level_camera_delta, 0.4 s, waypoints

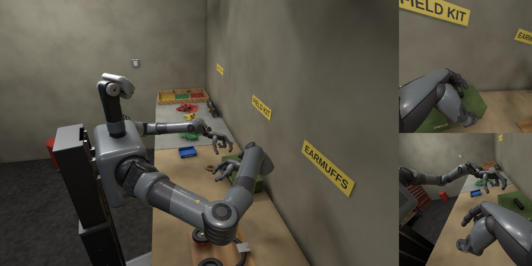R 71 644 773, -78 60 -15, -9 13 99, 18, tips 17 23 124, 26 70 125, 6 44 75, -13 41 67. L 128 688 1042, 22 65 -73, -97 7 -23, 60, tips 16 -9 124, 27 -85 125, 6 -85 124, -13 -40 66. Base. Camera 1709, -1 48 88, 100 1 0

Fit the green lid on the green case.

done
